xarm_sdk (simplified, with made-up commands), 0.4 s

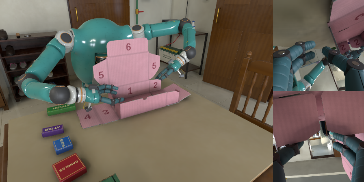R 573 -98 95, -4 97 -25, -99 -1 12, 56, tips 0 -37 146, 12 35 146, -12 36 147. L 448 198 58, -4 -82 -57, 87 -31 38, 12, tips 0 15 146, 12 -14 146, -12 -14 146. Base. Camera 1234 -332 475, -80 39 -46, 44 90 0
right.set_servo_cartesian([573.0, -98.2, 95.4, 155.2, 74.0, -113.4])
right.set_gripper_position(376)
right.move_thumb(0.0, -37.4, 145.8)
right.move_index(11.5, 35.1, 146.0)
right.move_middle(-11.5, 35.8, 146.6)
left.set_servo_cartesian([447.7, 197.7, 58.4, 146.5, 46.5, 44.9])
left.set_gripper_position(80)
left.move_thumb(0.0, 15.2, 145.7)
left.move_index(11.5, -14.0, 146.4)
left.move_middle(-11.5, -13.6, 146.2)
base.move(0.0, 0.0, 0.0)

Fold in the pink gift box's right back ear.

right.set_servo_cartesian([572.2, -98.2, 92.3, 153.9, 73.9, -114.6])
right.set_gripper_position(371)
right.move_thumb(0.0, -36.4, 145.8)
right.move_index(11.5, 36.1, 146.0)
right.move_middle(-11.5, 35.7, 146.6)
left.set_servo_cartesian([478.2, 185.1, 47.2, 146.7, 45.0, 43.5])
left.set_gripper_position(82)
left.move_thumb(0.0, 14.6, 144.9)
left.move_index(11.5, -14.3, 146.1)
left.move_middle(-11.5, -14.6, 146.2)
base.move(-0.1, 0.0, 0.0)
